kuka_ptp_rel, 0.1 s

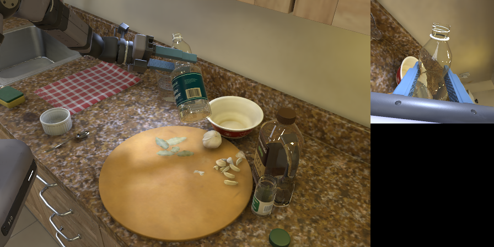R joints -64 39 98 76 -57 79, 521 428 213, 96 10 -26, 27 -52 81, 53. Torso joints 869. Camera 470 -424 655, 4 79 -61, 100 -4 1

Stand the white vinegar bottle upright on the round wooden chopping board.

PTP_REL {A1 -0.03, A2 -1.60, A3 2.14, A4 1.00, A5 -0.97, A6 3.57}
GRIP(43.0)
